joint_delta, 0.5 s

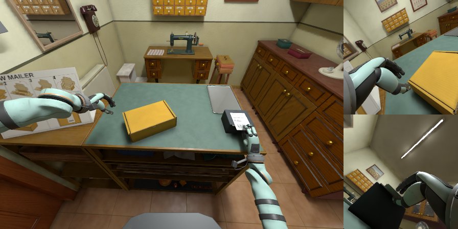R joints -5 12 8 100 -3 31 1, 486 -345 76, 98 -5 -17, 17 -1 99, 15, tips 13 26 104, 17 53 105, 3 55 105. L joints 64 88 -63 120 63 -46 91, 523 261 177, 21 -34 -92, -98 -7 -20, 26, tips 13 -20 105, 18 -59 105, 4 -59 105. Torso joints 273. Base. Head 0 40. Camera 126 1 543, 70 0 -71, 0 -100 0

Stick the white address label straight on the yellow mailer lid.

R500499500500500499499491t500502500i500493500m500492500 L500500500500500500500501t500500500i500500501m500500501 B500500500 E501500
